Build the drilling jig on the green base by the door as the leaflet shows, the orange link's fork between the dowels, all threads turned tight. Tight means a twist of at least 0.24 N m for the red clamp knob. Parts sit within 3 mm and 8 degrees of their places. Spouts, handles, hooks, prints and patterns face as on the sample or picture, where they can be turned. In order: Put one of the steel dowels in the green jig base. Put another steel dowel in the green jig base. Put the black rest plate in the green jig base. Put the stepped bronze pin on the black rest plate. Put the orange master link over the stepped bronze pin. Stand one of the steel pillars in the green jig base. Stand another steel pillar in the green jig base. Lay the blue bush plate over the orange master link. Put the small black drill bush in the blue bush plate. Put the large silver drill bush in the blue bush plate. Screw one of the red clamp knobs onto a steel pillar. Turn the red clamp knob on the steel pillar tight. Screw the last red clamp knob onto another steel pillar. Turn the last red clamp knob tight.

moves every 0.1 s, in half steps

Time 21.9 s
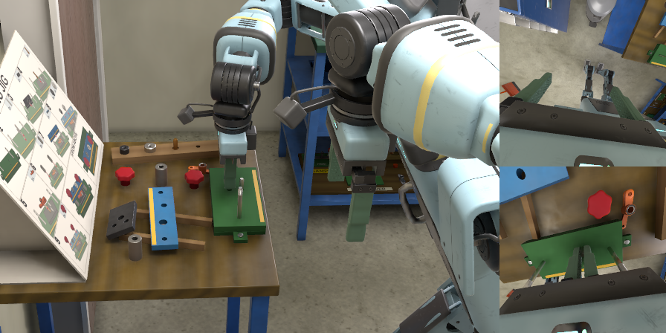C534 R505712546500600501492499600007e527647619 L540639433500600500492500600110e582591370

hold
hold
R499518503
R501504502
R501500502
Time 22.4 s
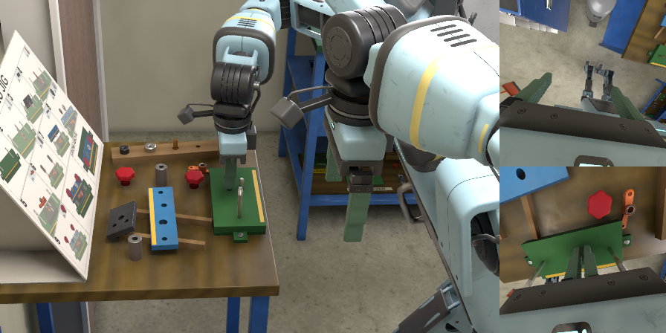C534 R505712546500600501492499600007e527647619 L539639433500600500492500600110e582591370

R501500502500500500510
hold
hold
R500500500
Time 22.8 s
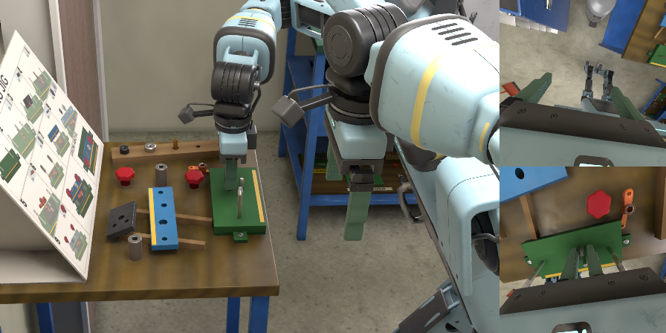C534 R505712547500600501492499600017e527647619 L539639434500600500492500600110e582591370

R499496498
R499476498
R497452499500502500500
R491430495502510499500
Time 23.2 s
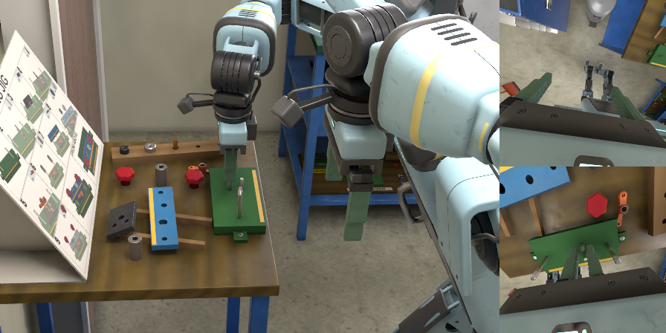C534 R505705546500600501494499600017e527645619 L539639434500600500492500600110e582591370

R479424488505520497540
R461444479510534497540e464466462
R446474471512546497538e453472445
R438498468513554494500
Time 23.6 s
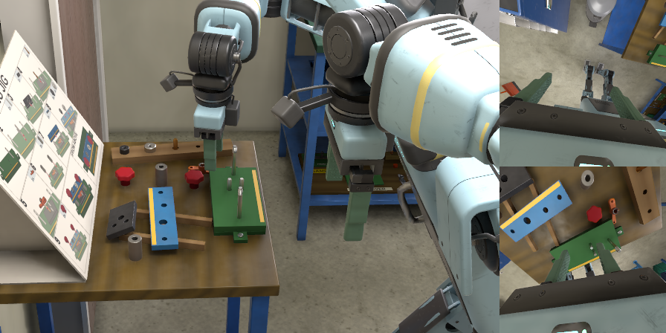C534 R496695542504600507521492597058e521638612 L539639434500600500492500600110e582591370

R437510466514556493500
R439518467513556491500
R439514466512554492500
R439514466509554491500
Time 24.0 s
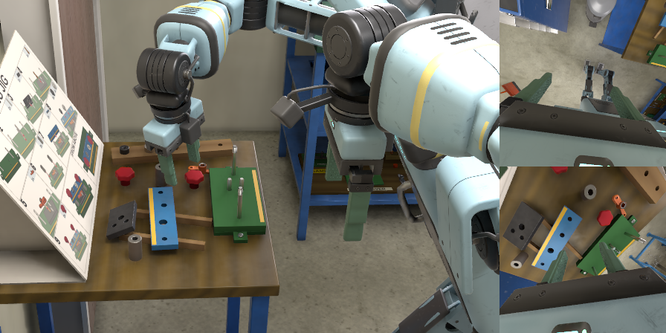C534 R482698534515598513557481580060e510639597 L539639434500600500492500600110e582590370

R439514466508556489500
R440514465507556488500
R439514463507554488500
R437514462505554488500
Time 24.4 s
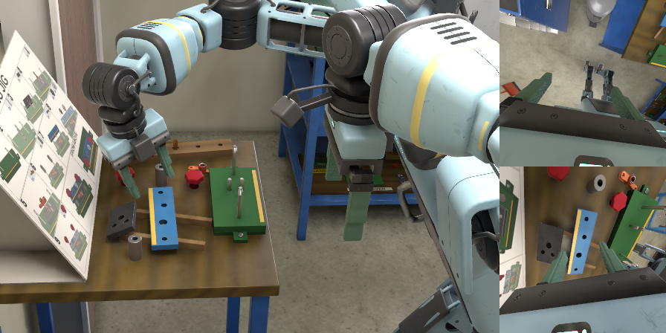C534 R469701526529595509582470549060e504642581 L539639434500600500492500600110e582590370

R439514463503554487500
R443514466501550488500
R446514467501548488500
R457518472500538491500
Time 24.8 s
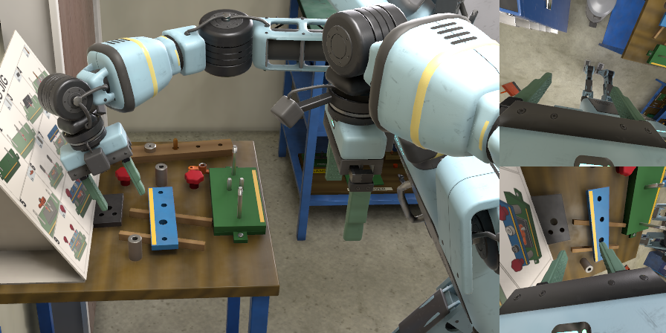C534 R457703519540592497590461516060e501647563 L539639434500600500492500600110e582590370

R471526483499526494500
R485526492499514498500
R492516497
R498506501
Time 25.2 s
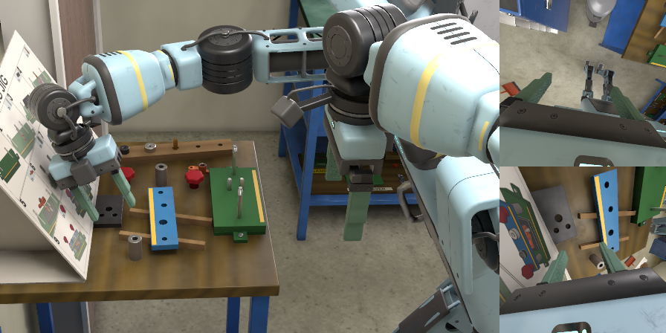C534 R454708517541591493591459509060e501650554 L539639434500600500492500600110e582590370

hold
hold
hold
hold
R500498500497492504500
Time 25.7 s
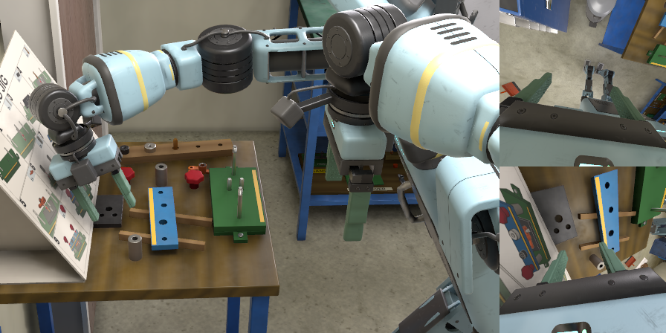C534 R455708517541591493591460509060e501650554 L539639434500600500492500600110e582591370

R501498502495484507500
R503496505489468514500
R504494509485452519500
R505490511481434525500
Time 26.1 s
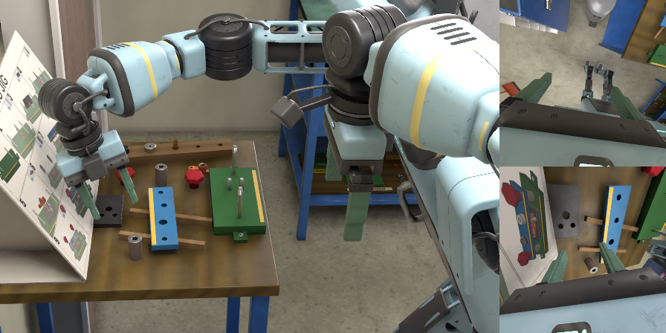C534 R455707518532595495588472538060e501648563 L539639434500600500492500600110e582591370

R503490512480420528500
R503492512482412527500
R502494513486410527500
R498496514488408526500
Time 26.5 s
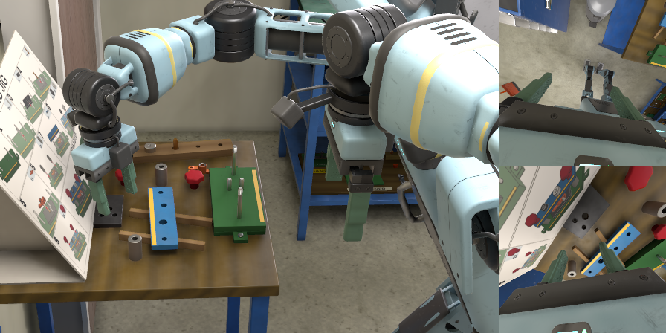C534 R456705521513599498549495587060e502646575 L539639434500600500492500600110e582591370

R495498513494408523500e510488539
R494502514495406518500e508488530
R494502514498406514540e504496522
R495504516500406509540e504502518
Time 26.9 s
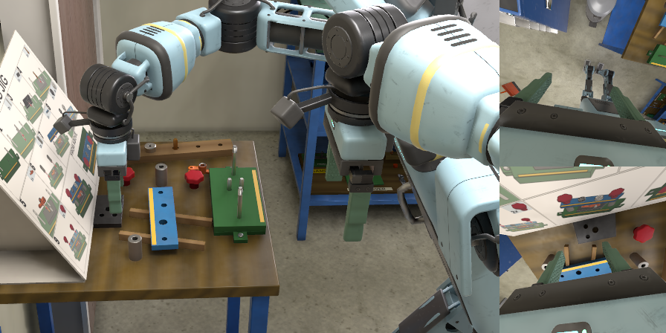C534 R455705524501600499482501598078e504644582 L539639433500600500492500600110e582591370

R496504515501406502532
R498504514500406500500
R498504514500406500500
R498502514500406500500
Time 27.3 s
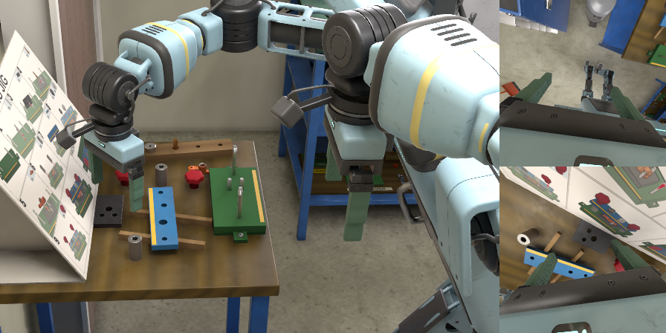C534 R454706527500600500423500564102e505645585 L539639434500600500492500600110e582591370

R498504514500406500500
R498504514500406500500
R497504513502406499500
R496502511502406499500
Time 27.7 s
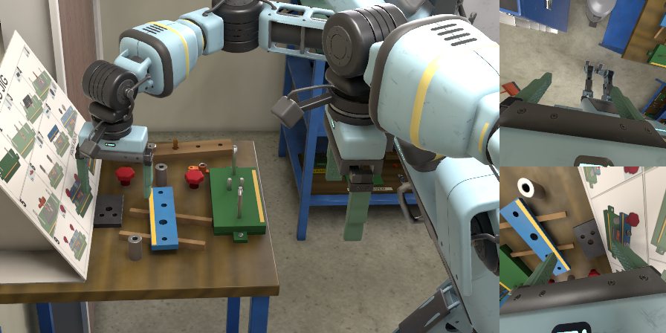C534 R454707530500600500400500500102e505646587 L539639434500600500492500600110e582591370

R497504508500406500500
R495506509500406500500e502498504
R494508505500406500500
R490508503500406500500
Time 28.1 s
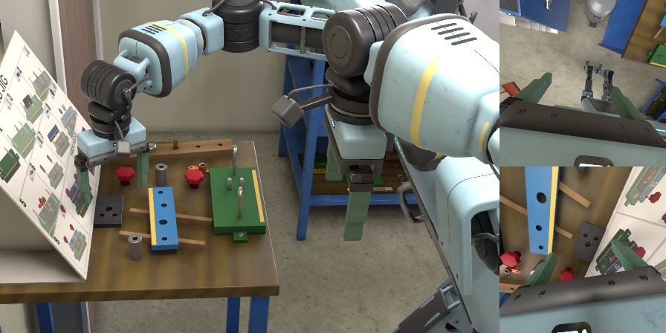C534 R453708531500600499423500436102e506646587 L539639434500600500492500600110e582591370

R489512501502406499500
R489510501500406500500
R491510500500408500500
R491510500500420500500
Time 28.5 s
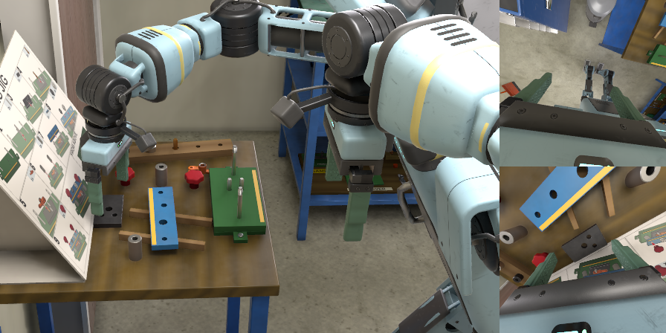C534 R450710532500600499480500402102e505648586 L539639434500600500492500600110e582591370

R490508498500438500500
R492506497500458500500
R496504500500474500500
R498502501500488500500
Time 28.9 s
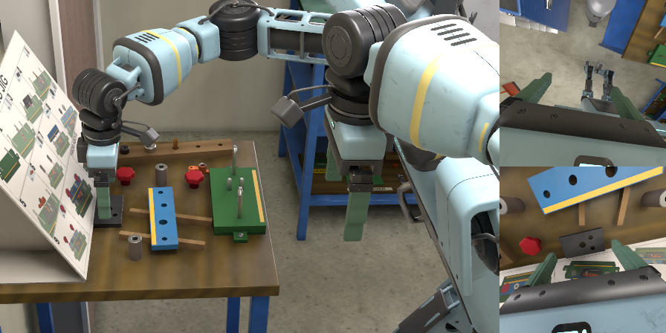C534 R449712531500600499509499400102e505649584 L539639433500600500492500600110e582591370

hold
hold
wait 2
R502514499
R504528498502502499500
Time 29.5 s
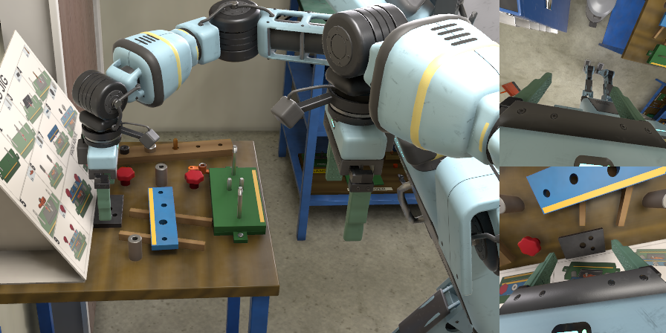C534 R449714531500600499509499400102e505649584 L539639434500600500492500600110e582591370

R504534498
R500530500
R500520500
R500510500
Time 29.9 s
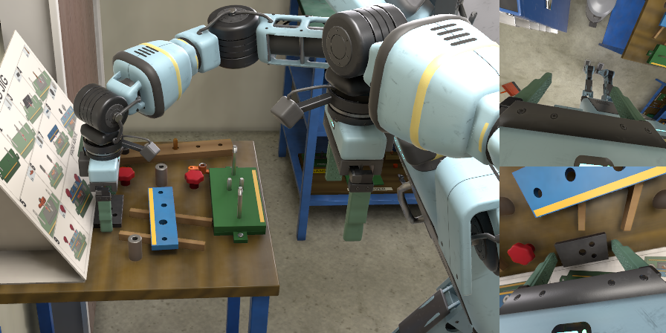C534 R449719531501600500508500400102e505652583 L539639434500600500492500600110e582591370

R500504500
hold
R500500500500500500460
R500500500500500500460
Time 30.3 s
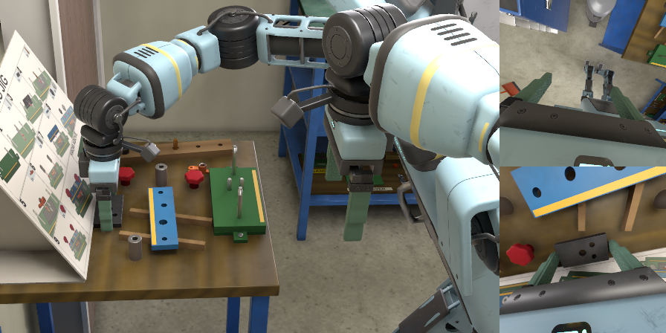C534 R449719531501600500508500400094e505653583 L539639434500600500492500600110e582591370

R500500500500500500460
R500500500500500500490
R500500500500500500490
R500500500500500500490
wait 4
R500478500
R502454499500504500500
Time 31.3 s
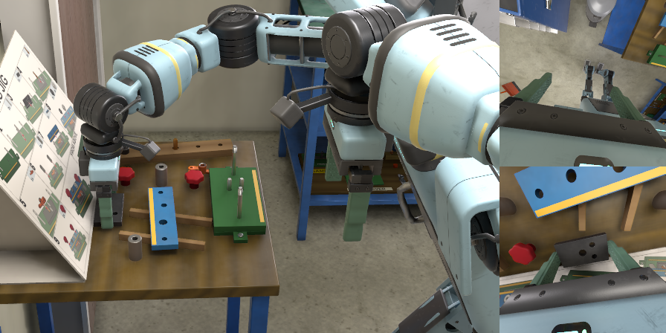C534 R450718531501600500508500400087e505652583 L539639434500600500492500600110e582591370

R509436500498514501500
R519432502498526501500e507462523
R527442505500540500500e508464525
R534456506500552500500
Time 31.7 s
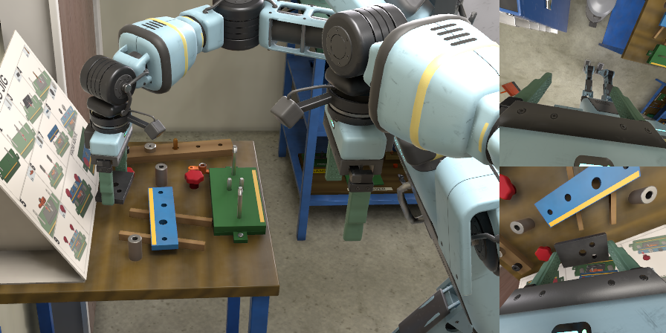C534 R454705532501600500484500401087e506645587 L539639434500600500492500600110e582591370

R544470507500568500500
R551470508499580503500
R556478510498584501500
R556482510498586501500
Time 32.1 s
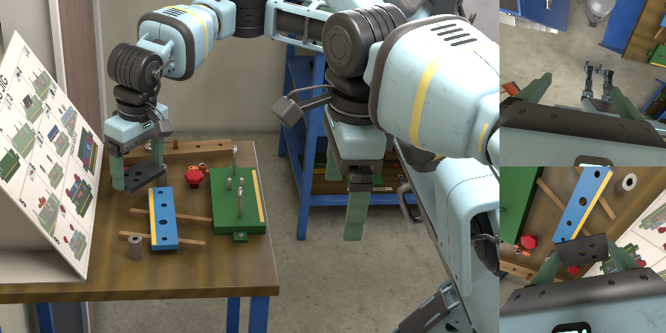C534 R465700534499600499433499426087e509642596 L539639434500600500492500600110e582591370

R555486508500586500500e518488531
R555484508500586500500e520482532
R556484510497586499500e519490529
R556484510498586501500e519492529
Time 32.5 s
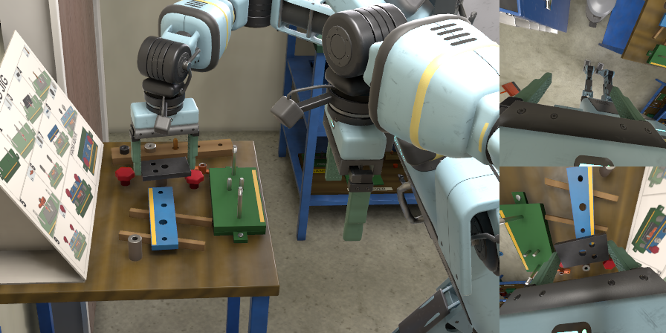C534 R477697536499600500402499481087e514640603 L539639434500600500492500600110e582591370

R556486510500586500500e519488526
R555482508500586500500e519488526
R555484508497586499500e521486525
R557490512499586498500
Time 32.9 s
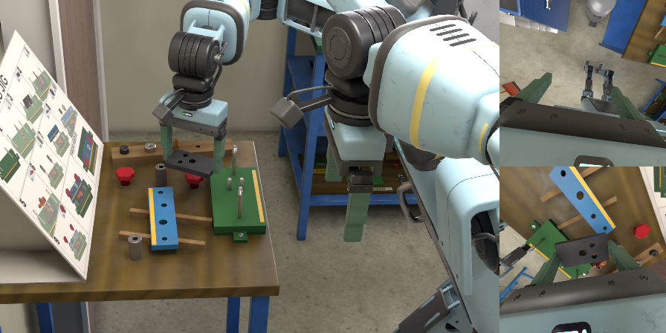C534 R489695538499600500410499543087e518638609 L539639434500600500492500600110e582591370

R554482511500586500500
R556488510499586498500
R555490508499584498500
R551496508499580498500e517490516
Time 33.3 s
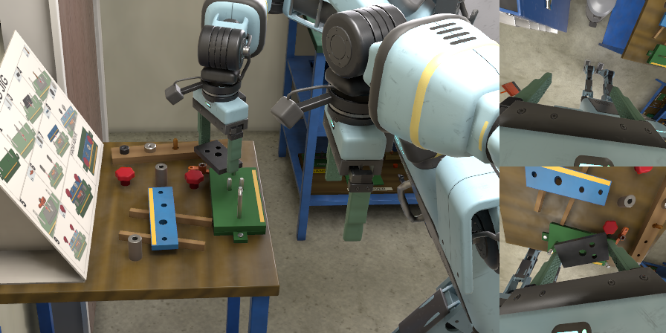C534 R501693541500600500452500587087e522637614 L539639434500600500492500600110e582590370

R544504507500566500500
R534514506500552500500
R525532506500540500500
R520546504499530498500
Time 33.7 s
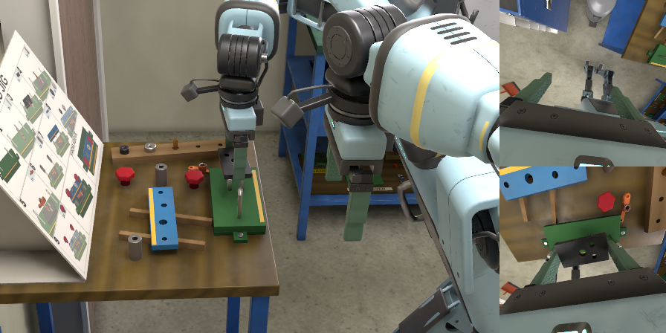C534 R508698542500600500486500599087e525638616 L539639434500600500492500600110e582590370

R512548501499518498500
R504542500
R500524500
R500510500
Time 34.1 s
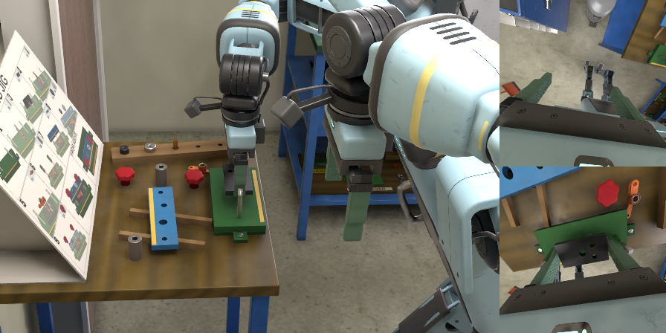C534 R509706542501600500491500600087e525643617 L539639434500600500492500600110e582590370

hold
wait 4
R500498500
R500500500
R500504500
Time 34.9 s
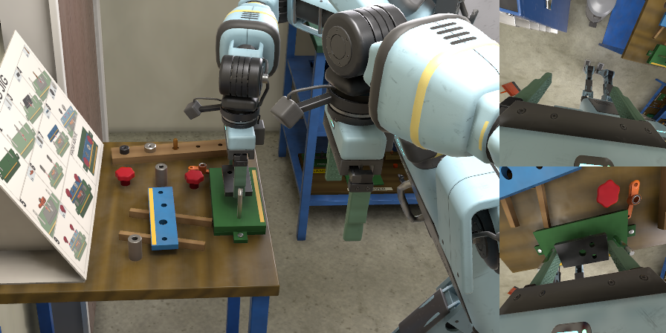C534 R509707542501600500491500600087e525643617 L539639434500600500492500600110e582590370

R500506500
R500508500
R500510500
R500516500
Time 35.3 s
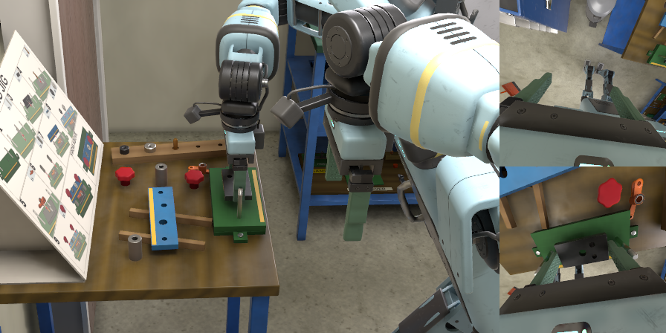C534 R508709542501600500491500600087e524644617 L539639434500600500492500600110e582590370

R500522500e496504497
R500524500
R498524501
R498524501
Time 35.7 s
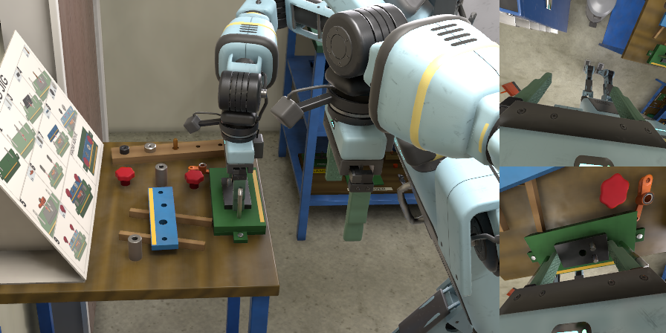C534 R508714542501600499491501600087e524646616 L539639433500600500492500600110e582591370

R498524501
R498526501
hold
hold
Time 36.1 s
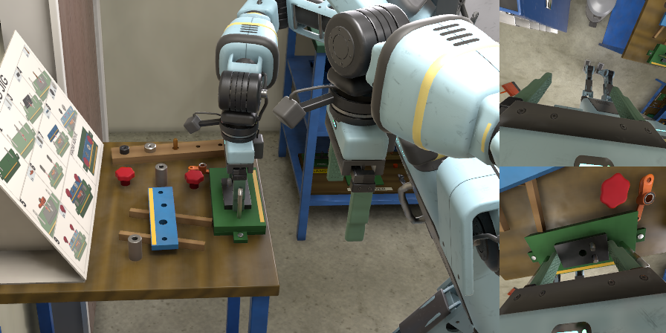C534 R508714542501600499492501600087e524646616 L540639434500600500492500600110e582591370

R497526504
hold
hold
R499512503
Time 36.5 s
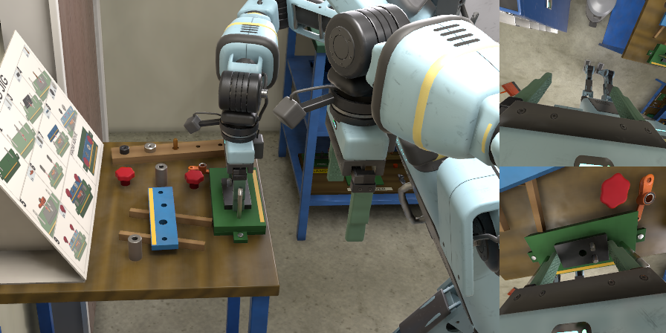C534 R508714542500600499491501600087e524646616 L540639433500600500492500600110e582591370

R501500502
R501496502
R502500499503500501510
R500500500503500501505
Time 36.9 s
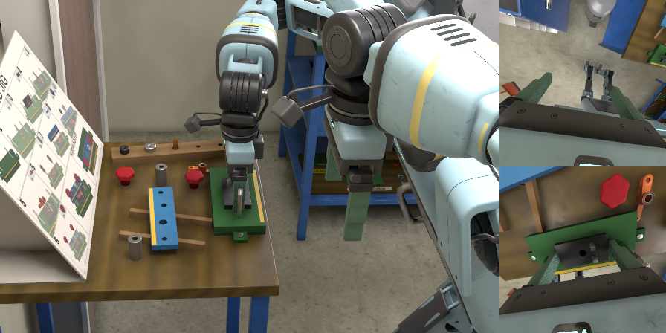C534 R509714542500600500492500600097e524646616 L539639434500600500492500600110e582591370

R501500502
hold
hold
hold
R500496500
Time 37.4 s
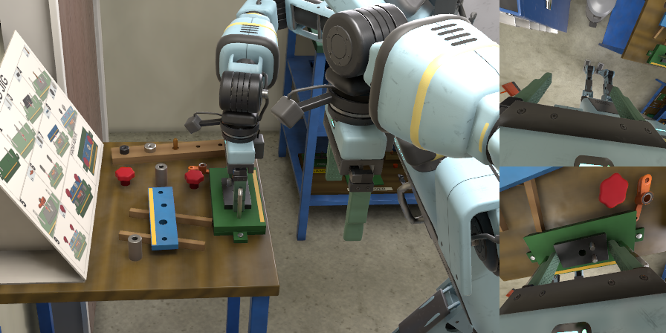C534 R509714542500600501491499600092e524646616 L539639434500600500492500600110e582591370

R500478500
R500452500
R499426498e505460506
R499410503499500498460e509452505
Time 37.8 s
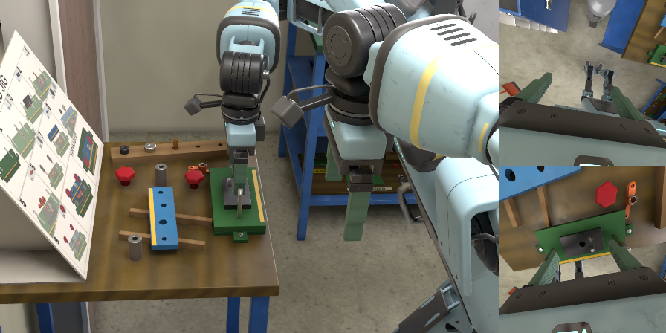C534 R508702542500600500491500600091e525642617 L539639434500600500492500600110e582591370

R485410519500500500460
R468428540500502500460
R452466561499502498460
R441502576499500498470
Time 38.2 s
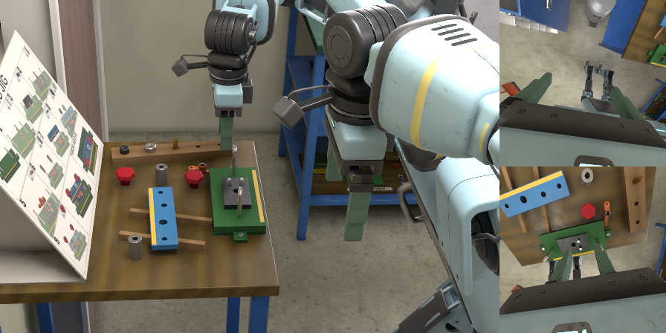C534 R501690552501600500492500600033e530636621 L539639433500600500492500600110e582591370

R438522582
R438526582
R439526579
R439526579e517506512
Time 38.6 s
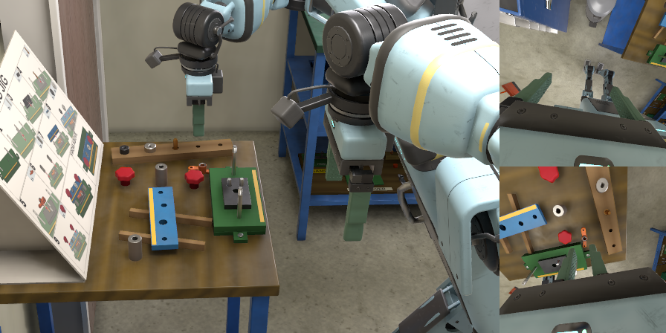C534 R487696569501600499492501600025e537640627 L539639434500600500492500600110e582591370

R439528579
R442526573
R459532553
R477532529503500501500
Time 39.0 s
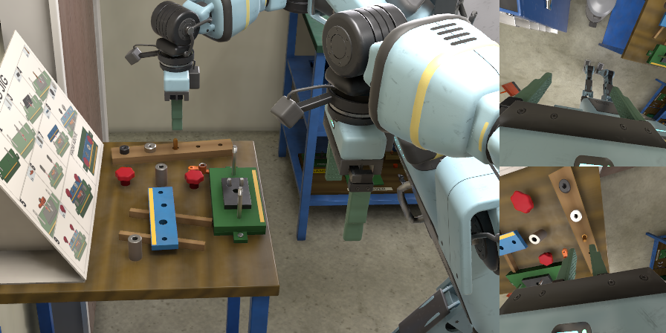C534 R478701581501600499492501600025e539642628 L539639434500600500492500600110e582591370

R492524511
R498510501
hold
hold
hold
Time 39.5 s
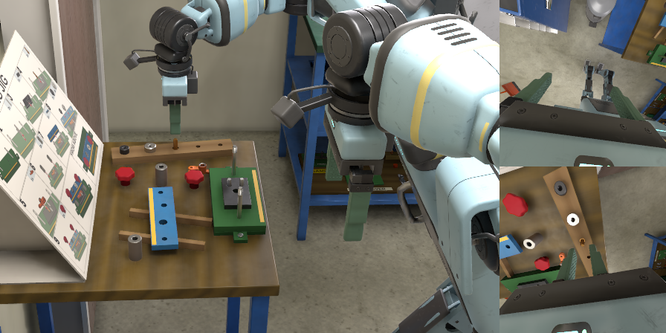C534 R477704583501600500492500600025e538643628 L539639434500600500492500600110e582591370

hold
hold
R500518500
R499536498499500503500
R499542498
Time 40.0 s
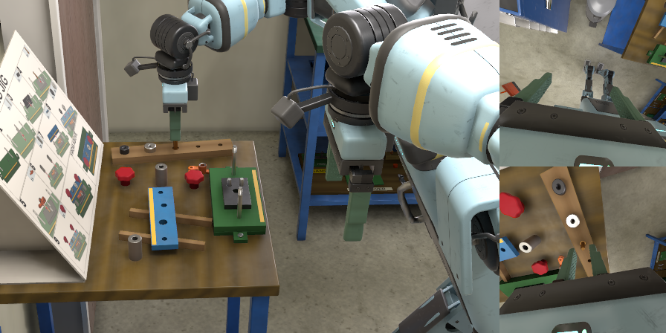C534 R476708583500600500492500600025e538644628 L539639434500600500492500600110e582591370

R500536500
R500526500
R500514500
hold
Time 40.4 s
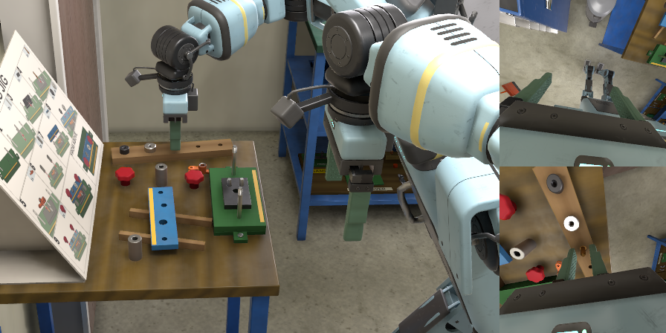C534 R476714583500600500492500600025e538646628 L539639434500600500492500600110e582591370

hold
R500500500500500500475
hold
hold
hold
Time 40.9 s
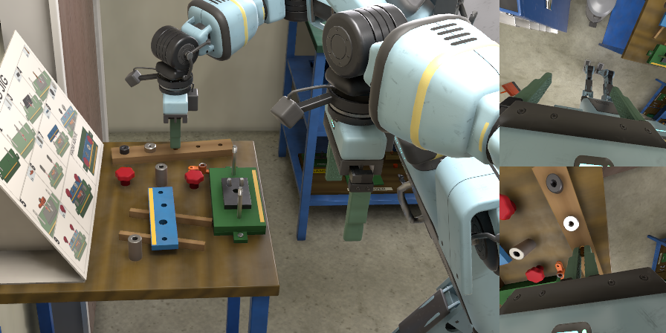C534 R476714583500600500492500600007e538646628 L539639434500600500492500600110e582591370

hold
hold
R500480500
R503462496500496500500
R516458479500478500500
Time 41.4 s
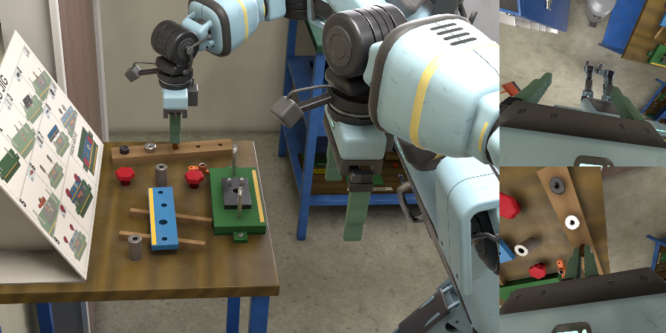C534 R477710582500600500491500600007e538645628 L539639434500600500492500600110e582591370

R532466460500458500500e500484500
R540474449500444500500e500484500
R542480446499438498500
R543482443499438498500
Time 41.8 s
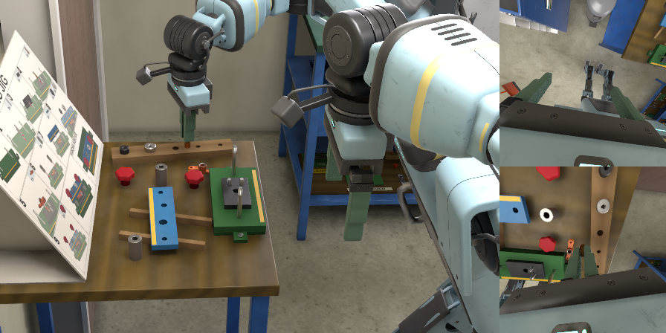C534 R483704574499600500460500592007e538643628 L539639433500600500492500600110e582591370

R545486442500438500500
R545484442500438500500
R545484442500438500500
R543484443499438498500e479488484
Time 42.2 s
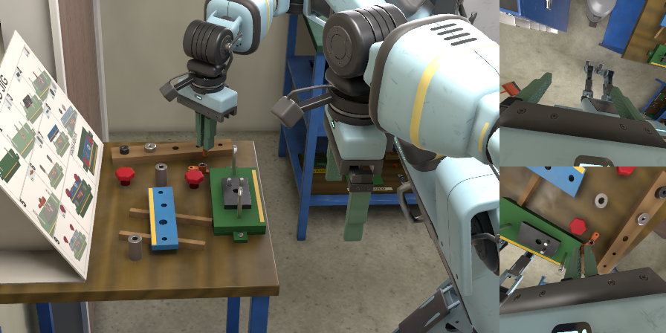C534 R494700560499600500419500559007e535642626 L539639434500600500492500600110e582591370

R543484443499438498500e474488479
R545484442500438500500e473486477
R546490444500438500500
R538502450500444500500
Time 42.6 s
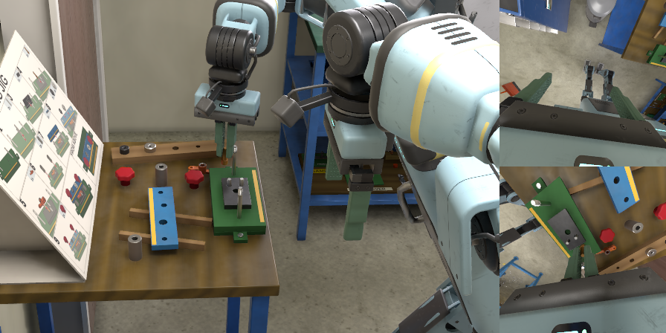C534 R504697548499600500401499517007e530639621 L539639434500600500492500600110e582591370

R533524459499454498500
R520534472499470498500
R509538487500486500500
R505528496
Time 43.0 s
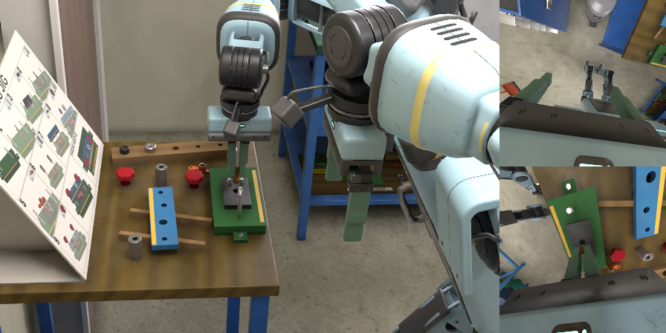C534 R508704542500600500400500492007e525642617 L539639434500600500492500600110e582591370

R502512499
hold
R498500501
hold
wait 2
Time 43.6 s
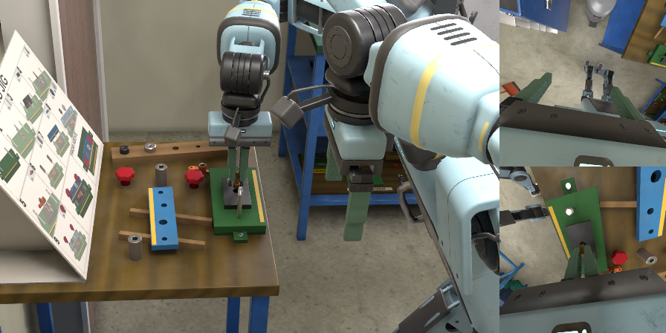C534 R509705542500600500400500493007e525643617 L539639434500600500492500600110e582591370

R499504498
R496510497
R498512501
R499512503
